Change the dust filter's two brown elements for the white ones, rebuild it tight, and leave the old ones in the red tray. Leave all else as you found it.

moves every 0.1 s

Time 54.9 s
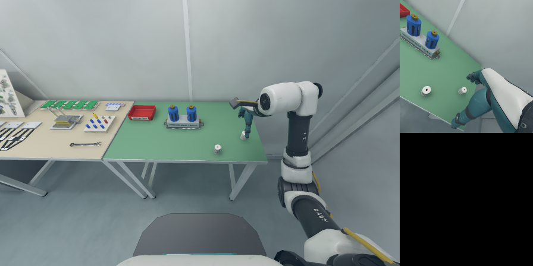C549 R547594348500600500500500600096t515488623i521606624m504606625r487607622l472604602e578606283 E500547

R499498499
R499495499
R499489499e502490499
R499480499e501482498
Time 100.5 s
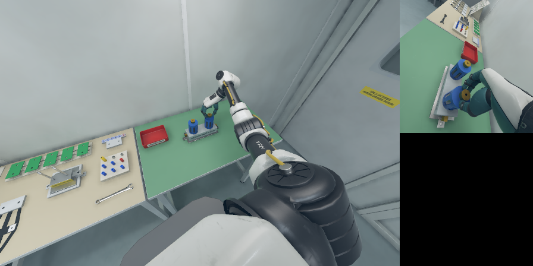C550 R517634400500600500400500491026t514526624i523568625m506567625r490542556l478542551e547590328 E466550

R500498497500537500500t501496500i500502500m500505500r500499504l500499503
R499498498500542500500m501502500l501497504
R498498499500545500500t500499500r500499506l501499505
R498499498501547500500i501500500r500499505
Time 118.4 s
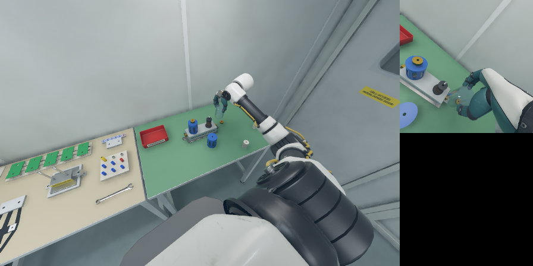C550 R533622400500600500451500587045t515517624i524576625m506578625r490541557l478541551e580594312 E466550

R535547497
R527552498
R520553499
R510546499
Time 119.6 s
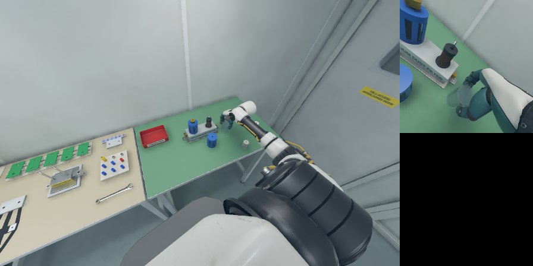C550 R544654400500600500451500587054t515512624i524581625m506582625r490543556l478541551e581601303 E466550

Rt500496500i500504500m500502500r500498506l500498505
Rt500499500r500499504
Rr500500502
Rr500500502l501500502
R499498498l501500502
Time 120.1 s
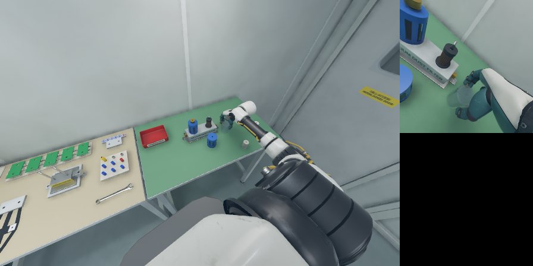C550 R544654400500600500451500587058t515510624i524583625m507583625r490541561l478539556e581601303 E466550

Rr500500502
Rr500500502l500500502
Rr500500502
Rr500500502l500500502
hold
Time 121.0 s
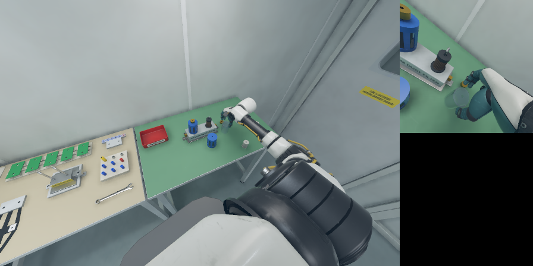C550 R544647400500600500463500593058t515510624i524583625m507583625r490540566l479539560e583599303 E466550

R490478499500527500500t500505500i500494500m500495500
R482477500500533500500t500505500
R476477501500537499500t500505500i500495500m500495500
R473478501500538499500t500501500i500499500m500499500
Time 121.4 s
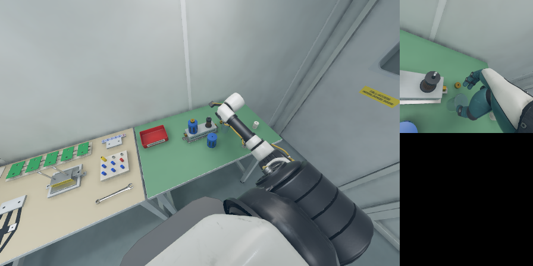C550 R537638400500600500511500599047t515516624i524577625m506578625r490540566l479539560e571608304 E466550

R471480501500538500500t501515498i499493499m500493498r500500499l500500498
R470481501500539500500t500501500i500499500m500499500r500500501l501500500
R469482501499539499500t501515497i499492499m500492498r500500499l500500499
R468484500499539499500t499494501i500502501m500502501r500500501l500500501
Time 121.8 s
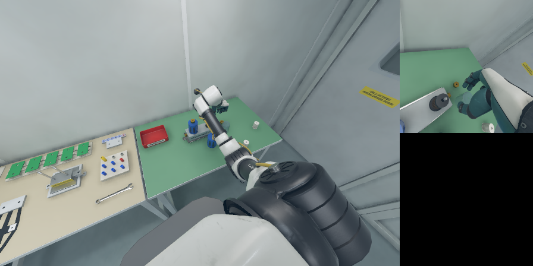C550 R526631401499600500562500578031t516526623i523572625m507572624r490540566l479539559e540613309 E466550

R469490500499537499500t499495501
R472498499499534499500
R480507499500531499500i500502500
R490515499500528500500
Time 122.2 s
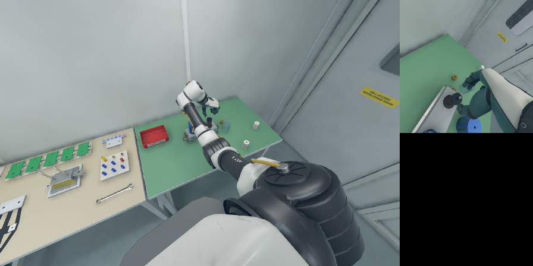C550 R516632401500600500591500541043t515518625i523576626m507576625r490540566l478539560e519605316 E466550

R497519498500526500500
R500518498500523500500t500502500i500499500m500499500
R500516498500518500500t500506500i500495500m500490500
R499513498500510500500
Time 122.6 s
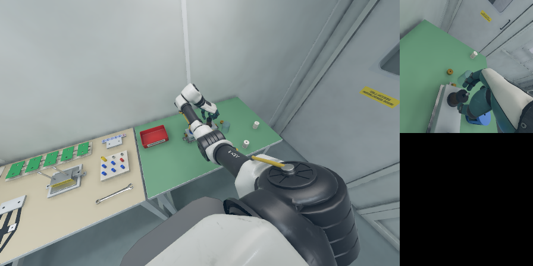C550 R516640401500600500599500512035t515521625i523573625m507571625r490540566l478539560e513598320 E466550

R499508498500504500500t500505500i500495500m500495500
Rt500505500i500495500m500500499
Rt500500499i500499500m500498500
Rt501513496i499494498m499491497r500500498l501500499
Rt503529489i498485495m499483494r500500497l501500497
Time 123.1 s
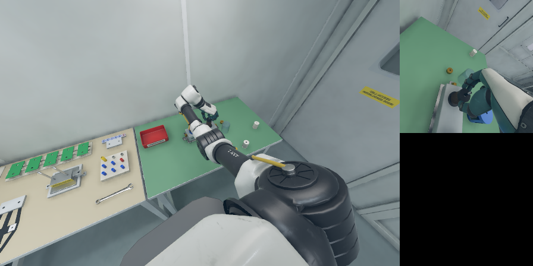C550 R516642401500600500599500510028t515526624i523570625m506570626r490540566l479539560e512597321 E466550

R499498499500496500500t506543479i497477492m499476489r500500497
R499498498500480500500t506545476i497476491m499474488r500500497l501500497
R499498498501464500500t506545475i497475491m499473487r500500497l500500497
R500498497501453501500t505542479i498477492m498475489r500500497
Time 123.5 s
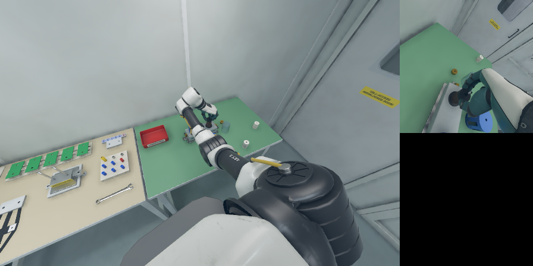C550 R516642401500600500594500535024t517529623i522568625m504568625r490540562l479539556e516604315 E466550

R501498497500446500500t503537482i499479493m502478490r500500497l500500498
R501498497500441500500t497529487i500484495m507483493r500500497l500501498
R500498498500439500500t494524491i499487497m504486495l500501498
R500498499500440500500t493518494i498491498m501488496r500501498l500501498
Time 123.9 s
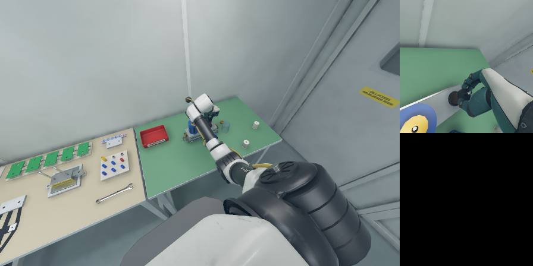C550 R516642401500600499538500593024t518529623i524567625m505568625r491540558l479540553e534616306 E466550

R500498499500440500500t494514496i499493499m501490497l500501498
R500499498500442501500t496509498i499498500m501493498r499501499
R500499498500446501500t498506499i499500500m501494498r499501499l500501499
R501499499500449501500t499506499i499501500m500495498
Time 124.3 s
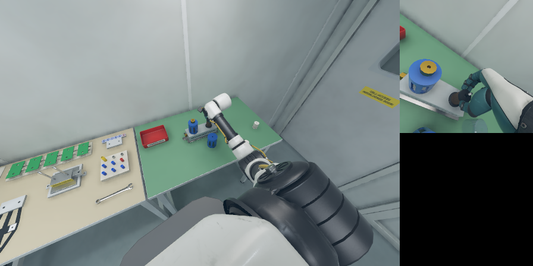C550 R515642400501600500457500590026t513527624i524566625m506569626r490541557l478541551e555612307 E466550

R501499499500451501500t500508498m500493498r500502499
R501498499500452501500t501514496i500497499m500491497
R500498500499454500500t502521493i499492498m500488495
R500499501499454500500t502525491i499491497m499486494
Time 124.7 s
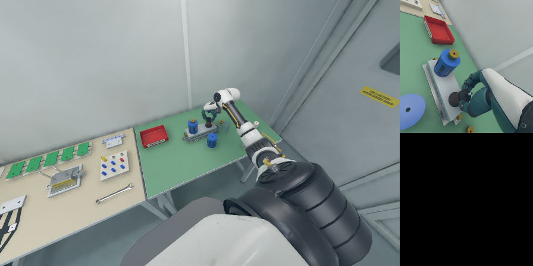C550 R516642400501600500409501542026t514527624i524567625m507569626r490543556l478542551e559603316 E466550

R500498500499455501500i499490497m499486494
R499498500500466501500t500512497i499496499m500493498
Rt499499500i500501500m501501500
R499498499500509500500t499498500i500503500m500503500
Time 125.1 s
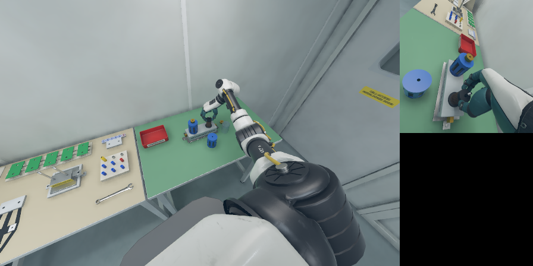C550 R516642401500600501400500497027t516526624i524567625m507568625r490543556l478542551e549595325 E466550

R499498498499530500500t498496500i500505500m500505500
R500499498499542500500m500505500
R499498498500545500500
R499498498500546500500t500499500i500501500r500499502l500499501
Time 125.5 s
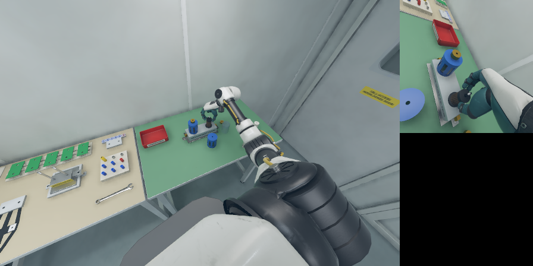C550 R516642400500600500412500547035t514522624i524571625m507574625r490543556l478542551e559603315 E466550

R498498498500547500500t500499500i500501500r500500503l500499504
R498499498500548500500r500499503l500499503
R499499499501550500500t501499500i500501500r500497504l501499505
R500499500500554499500r500498506l501499504
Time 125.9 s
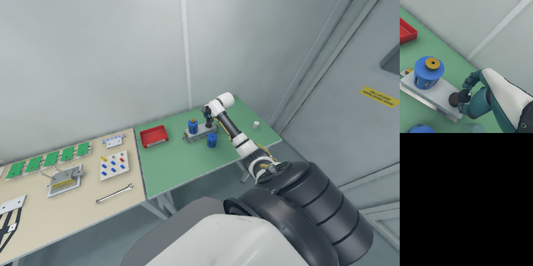C550 R515642400499600500462500593037t514521624i524572625m507574625r490541560l478540555e555612306 E466550

R500499500500556499500l500500503
R499499500500560499500r500501503l500500502
R499500499499560499500r500500502
R498499499499561499500i500501500
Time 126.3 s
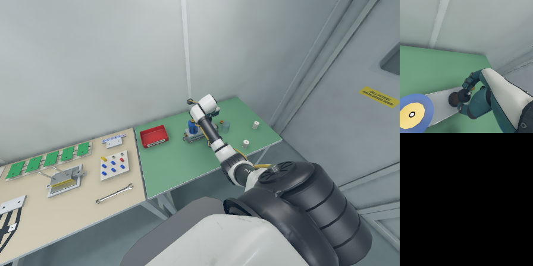C550 R516642401498600500543501590038t515521624i524573625m507574625r490540565l478540558e534616306 E466550

R499498499499561498500t500502500i500498500m499497500r500500501l501499501
R499498499499557498500t500504500i500497500m499495500
R500498498499551499500
R500497498499542499500t500503501i500497501m501500500
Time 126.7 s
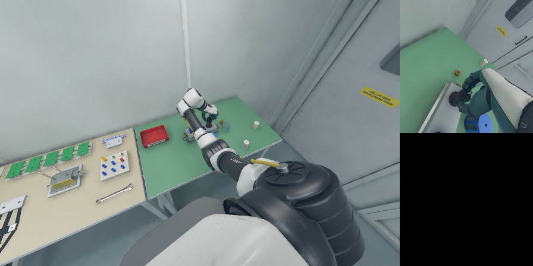C550 R516642401499600501595501531032t515524624i524570625m506571625r490540566l479539559e516604316 E466550

R500497497499524499500t500503501i500497501m500501500
R499497497499501499500t500503500i500496500
R500498497500477500500t501512497i499495499m500492498r500500499
R500498498500461500500t502525491i498488496m500486495r500500497l500500498
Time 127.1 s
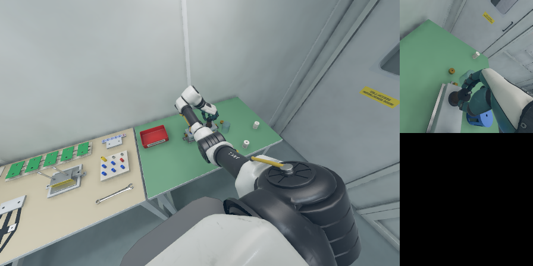C550 R516642401500600500597500524028t516527624i524569626m506571625r490540566l479539559e515602317 E466550

R500498498500451500500t502523492l501500497
R500498498500444500500t501524491i498488496m499488496r500500497
R500498498500441500500t501525490i498487496m499487495r500500497l501500497
R500498498500440500500t501528489i498486496m499485495r500500497
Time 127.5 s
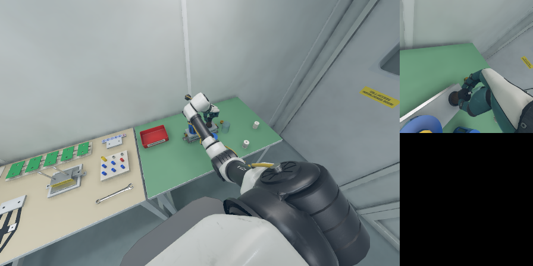C550 R516642401500600499554501584025t516528624i523568625m506569625r490540562l480539556e530615307 E466550

R500497499501439500500t502530487i498484495m500484494r500500497l500500498
R500497499501440501500r500500497l500500498
R500497499500443501500t501528489i499486496m500486495l500501498
R500497499500446501500t501526490i499487496m500487495r500501498l500501498
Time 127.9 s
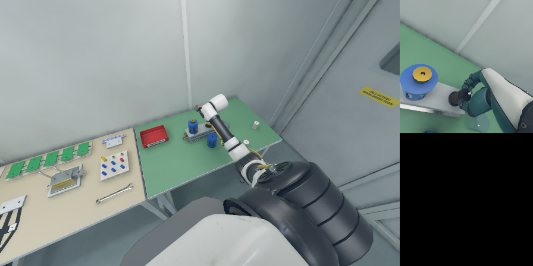C550 R516642401501600500472500596024t516528624i523567625m506569625r491540559l479539553e552614306 E466550

R499497499500448501500t500524492i499488497m500488496
R499497500500451501500t500521493i498490497m500489496r499501499l500501499
R499497500500452501500t500519494i499492498m500491497r499501499
R499497500500453501500t501516495i499494498m500493497l500501499
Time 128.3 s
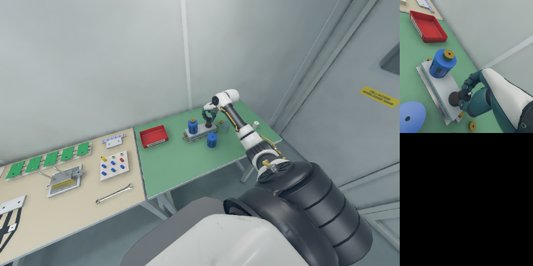C550 R516642400501600500416501554025t515527624i524567625m506568625r490541557l479541552e560604314 E466550

R499498500499454501500t500515496i499495499m500493498r500501499l500501499
R499498500499456500500t500514496m500494498
R498497499500470501500t500506499i500498500m500497500
R498497499500489501500t499500500i501500500m500501500r500500501l500499501
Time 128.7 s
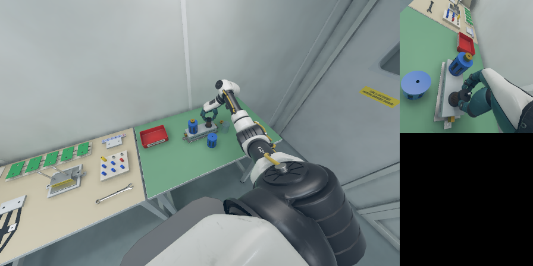C550 R516642400500600500400500499026t516526624i524567625m506568625r490542556l478542551e550595325 E466550

R499498499500514500500t499498500i500503500m500503500
R499498498500534499500t499497500i500505500m500506500
R499498497500545500500t499495499i500506500m500504500r500499502l500500502
R499498498500547501500t500496500i500503500r500499504l500500503
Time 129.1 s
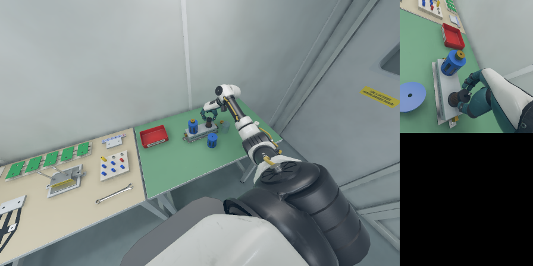C550 R516642400501600500407501536035t515522624i524572625m506573625r490541558l478541552e558602317 E466550

R499499498500547501500t500498500l501499503
R498499499500547500500l501498503
R498499499500549500500r500500502l501498503
R499498499500552500500i500501500r500500502
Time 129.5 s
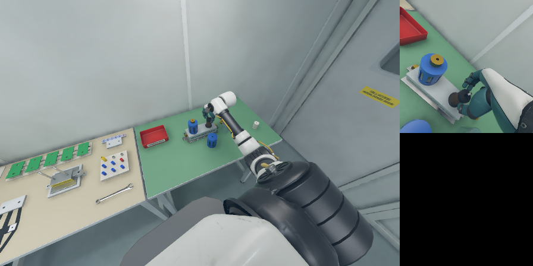C550 R515642400499600500451500587038t515520624i524573625m506573625r490540562l479539556e557611308 E466550

R499499499500555499500r500500502
R499499500500558499500r500500502l500500502
R499499500500559499500r500500502
R499499500499561499500r500500502
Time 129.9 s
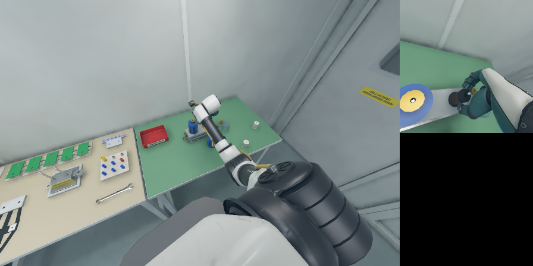C550 R516642401498600500529500596039t515520624i524574625m506573625r490540565l479538559e538616305 E466550

R499499499499561498500l500501501
R499498499499560498500t500505500i500496500m500496500
R499498499499555499500
R499497498499551499500i500496500
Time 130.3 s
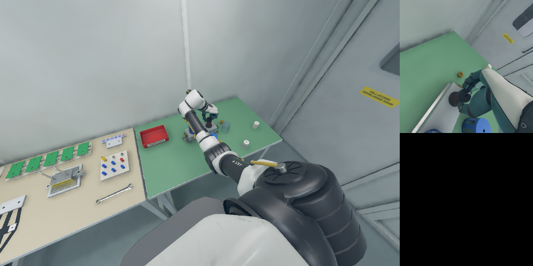C550 R516642401499600501591501542033t515523624i524571625m506571625r490540566l478539560e518606314 E466550

R500497497499537499500t500504500i500496500m500501500
Rt501507498i499497499m500497499
R500498497500493500500t503527491i498487496m499487495r500500498l501500498
R500498498500472500500t505541481i497480493m499479492r500500497
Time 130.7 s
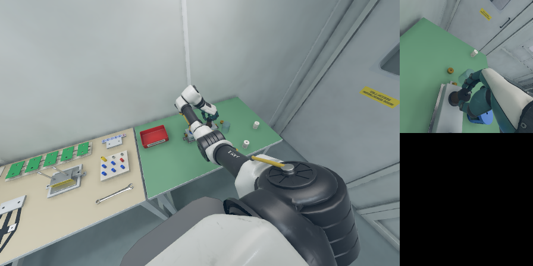C550 R516642401500600500599500516027t515527624i524569625m506570624r490540565l479539559e514600318 E466550

R500498498500458500500t504537483m499481492l501500497
R500497498500449500500t504538482i497479493m500481492r500500497
R500497498500443500500t504541479i497478492m500479491r500500497l501500497
R501498498500439500500i497477492r500500497
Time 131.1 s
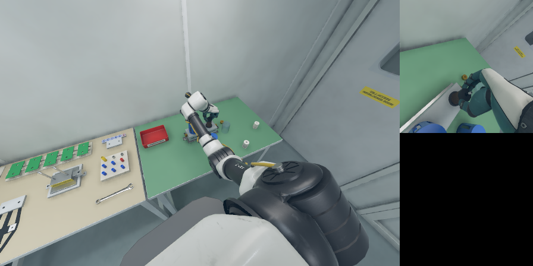C550 R516642401499600499566501575025t516529623i523568625m505569624r490540561l479539556e526613308 E466550

R501498498501439500500t503537482i498480493m500481492r500500497l500500498
R501497499501440500500t502532486i499484495m500484494r500501497l500500498
R500497499501440500500t501527489i499486496m500486495l500500498
R500497499500443500500t501523492i498488497m500488496r500501498l500501498
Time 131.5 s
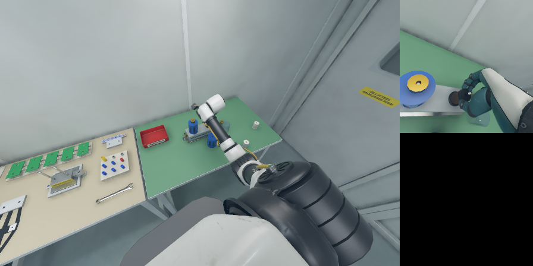C550 R516642401501600500486500599025t515528623i524567625m505569624r491541558l479539553e549615305 E466550

R500498500500446501500t501521493i498489497m500489496
R499498500500449501500t501519494i499490498m501490497r499501499
R499497500500452501500t501519494i499491498m501491497r499501499l500501499
R499498500500453501500t501522493i499490498m500490497
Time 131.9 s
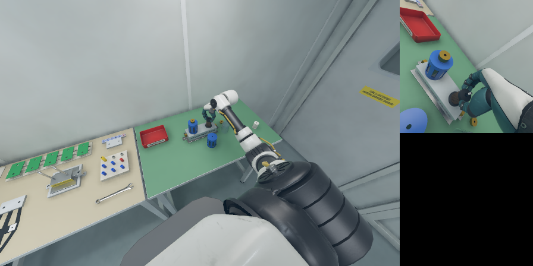C550 R516642400501600500422501563026t514527624i524567625m506569624r490542557l479540552e560606312 E466550

R499498500500454501500t502525492i498489497m499488496r500501499l500501499
R499498500500455501500t503528490i498488496m499487495
R499498500500458501500m500488496r500501499
R498497500500474501500
